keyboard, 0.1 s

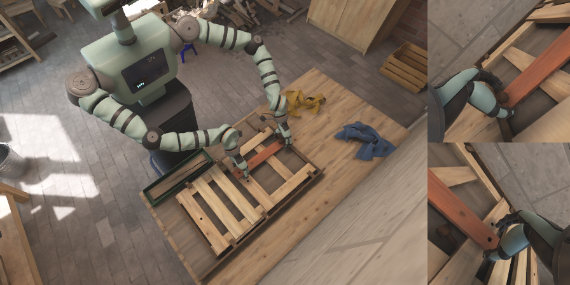R 46 995 406, -10 99 -7, 61 1 -79, 54, tips 12 6 104, 20 73 105, 6 72 105. L 254 1026 567, -10 99 -7, -61 0 79, 53, tips 13 -6 104, 20 -72 105, 5 -72 105. Base. Camera 1085, -6 87 49, 100 7 0

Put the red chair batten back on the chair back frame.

R> f6 x10 thumb 0 2 0 index 0 -2 0 middle 0 -2 0 L> f6 x9 thumb 0 -3 0 index 0 2 0 middle 0 2 0
